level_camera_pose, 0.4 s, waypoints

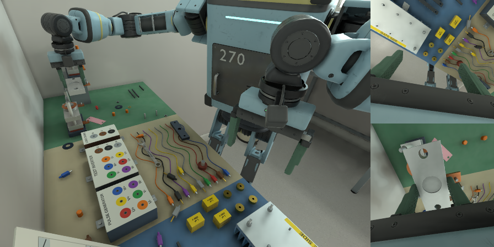R -430 316 722, 0 100 0, 86 0 51, 56. L 160 261 287, 0 100 0, -78 0 62, 110. Base. Camera 529, 2 56 83, 100 -4 0
R393579430500600500586500551056 L540565322500600500422500562110 B500500500

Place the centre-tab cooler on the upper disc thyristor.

R382580428500600500586500551046
